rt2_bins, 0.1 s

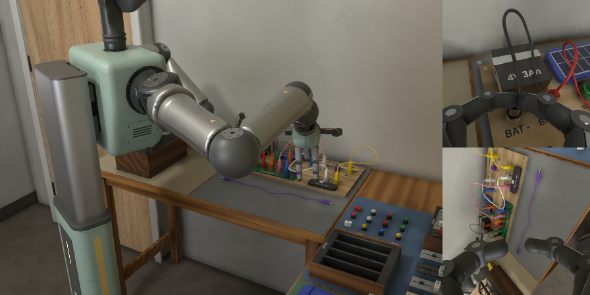R 475 -349 284, 55 44 -70, -48 -52 -71, 16, tips 0 -18 129, 23 102 130, 0 16 131, -23 102 129. L 681 180 63, 85 6 -52, 7 -100 0, 0, tips 0 8 127, 23 -92 137, 0 -6 129, -23 -93 136. Base. Camera -449 -1267 849, 51 76 -40, 82 -57 -3

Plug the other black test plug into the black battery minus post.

0 128 128 128 128 128 128 224 128 128 128 128 128 128 128 128 128 128 128 128 128 128 128 128 128 128 255 128 128 128 128 128 128 128 128 128 128 128 128 128 128 128
